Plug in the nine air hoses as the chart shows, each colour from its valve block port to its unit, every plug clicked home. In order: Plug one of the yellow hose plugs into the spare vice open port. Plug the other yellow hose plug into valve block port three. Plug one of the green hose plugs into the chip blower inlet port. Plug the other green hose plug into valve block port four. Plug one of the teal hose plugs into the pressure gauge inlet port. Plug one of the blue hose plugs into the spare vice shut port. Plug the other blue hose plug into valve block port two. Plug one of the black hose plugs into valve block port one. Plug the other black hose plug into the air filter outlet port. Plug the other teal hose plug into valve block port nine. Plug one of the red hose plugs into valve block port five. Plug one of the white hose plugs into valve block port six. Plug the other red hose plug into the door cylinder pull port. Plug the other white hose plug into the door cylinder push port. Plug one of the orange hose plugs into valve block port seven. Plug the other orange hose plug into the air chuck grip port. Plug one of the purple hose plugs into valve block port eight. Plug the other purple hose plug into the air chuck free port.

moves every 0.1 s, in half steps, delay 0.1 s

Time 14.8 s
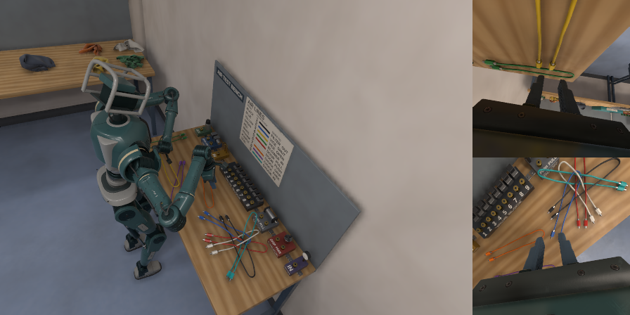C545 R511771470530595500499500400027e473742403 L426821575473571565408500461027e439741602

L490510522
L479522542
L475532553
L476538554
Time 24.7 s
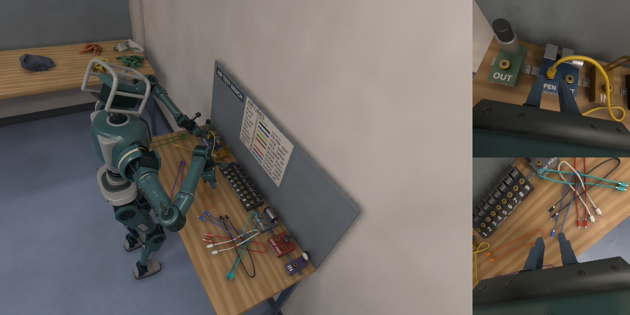C545 R511771470530595500499500400027e473741403 L489814614560572535550500413027e401745637

L420436452484500529500
L415438452480500535500
L421448456482500534500e474450501
L438462464486500528500e482462499
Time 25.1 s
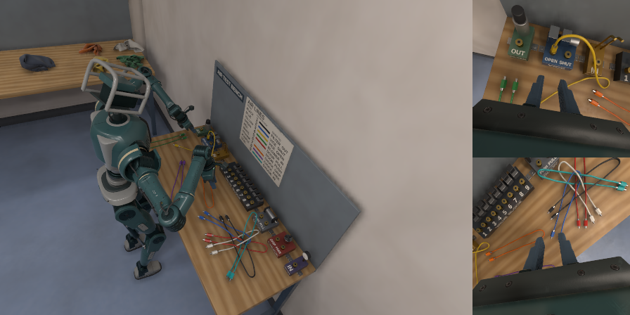C545 R511771470530595500499500400027e473741403 L472800604546585526550500413027e394734639

L461476476489500520500
L484490489
hold
L500500500
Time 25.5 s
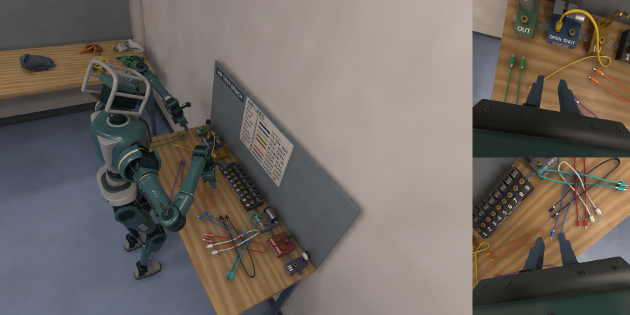C545 R511770470530595500499500400027e473742403 L463794598533592520549501413027e391729639

hold
R495504513500502504500 L490496507500496500500
R486508537501502513500 L474492520498490501500
R476516563504504520500 L454482536496486502500
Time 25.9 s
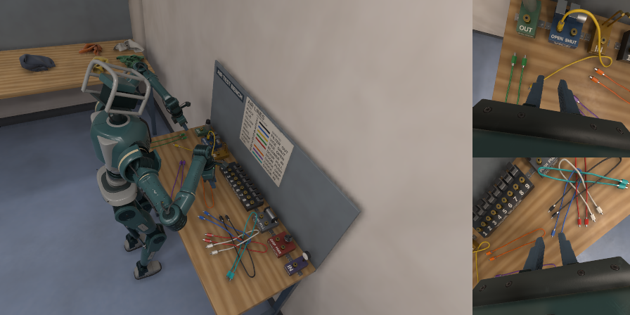C545 R510771472527596499498500400027e474741403 L461794600533592520551501414027e390729639

R468526586504506524500e547428551 L436472548497482503500
R462532598503506527500e553420571 L426464555499478503500
R462534602505504526500e552428582 L425460557497476503500
R465536603505504526500 L427458557497478503500
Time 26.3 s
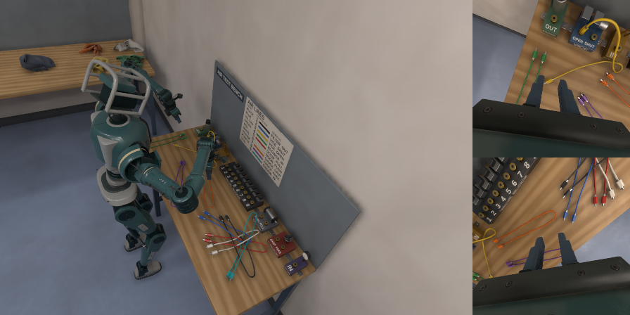C545 R503777491510600501494501400027e483726415 L447787610528593523563500423027e374729642

R465538603504506524500 L426456555497478503500
R464540601506506524500 L426458555498476505500
R464540601506504524500 L426458555498476505500
R466540600505504522500e537498597 L426458555497478503500
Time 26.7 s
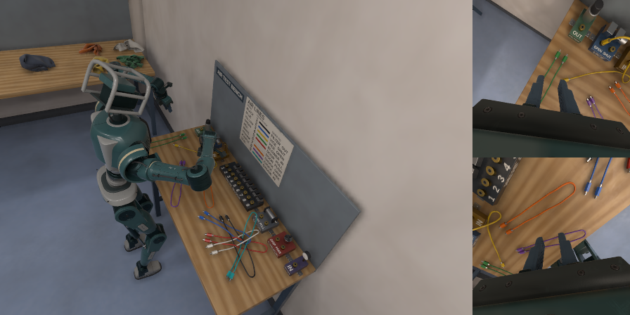C545 R496785512492600503489502401027e494717435 L431778622522594525575500434027e353733640

R467542602505504522500e531504600 L424460556497478503500
R468540600505504522500e527518595 L432470550500480504500
R468540600505504522500e523528592 L448480541500482504500
R465542599505504522500e518536590 L467488525499488503500
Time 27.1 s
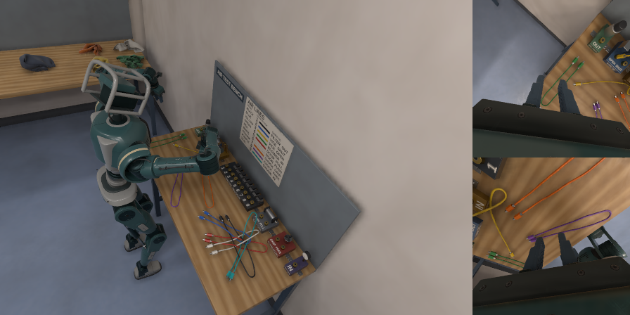C545 R489794534476597506486503401027e502719457 L416771633516595526585500447027e338741636

R465542599504504520500e512542591 L485494511
R465542599504506520500e506548587
R465540599505506522500e501556585 L501500502
R464542597505504522500e493560584
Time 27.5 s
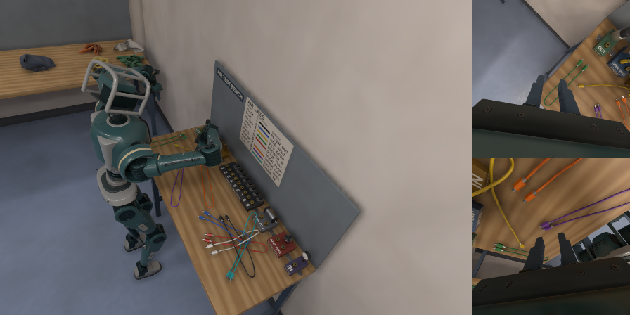C545 R481803555462592509482502402027e504727477 L413769635515595526586500450027e335743634

R462540598506504524500e486564583
R462540596506506524500
R460540597504506524500
R457538596505506526500
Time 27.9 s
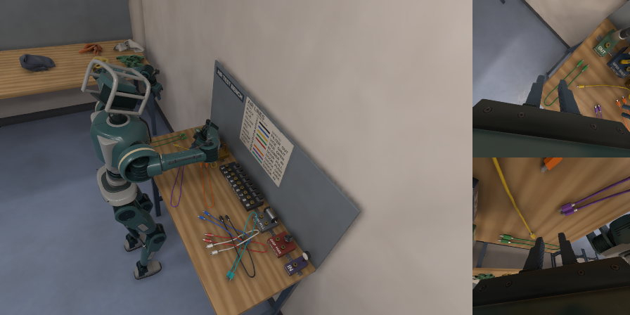C545 R473812576446583513478501402027e501741496 L413770635515595526586501450027e335742634

R454538595506508528500
R458532582506506524500
R464524562504504514500
R478514538502502505500
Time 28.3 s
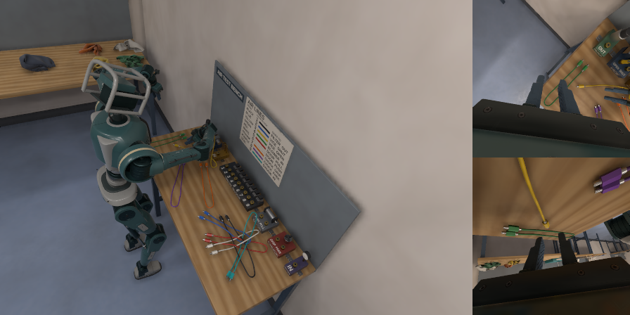C545 R464819595433572518474500403027e491757513 L413770635515595526586501450027e335742634

R490506517
hold
hold
hold
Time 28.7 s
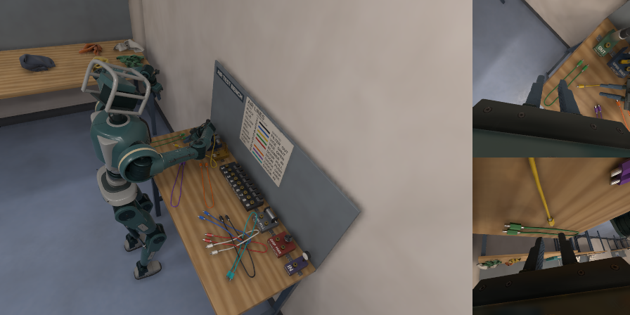C545 R462820598432571519473500404027e486760517 L413770635515595526586501450027e335742634

hold
R481512506
R459526512499500498500
R445536514
R447542515
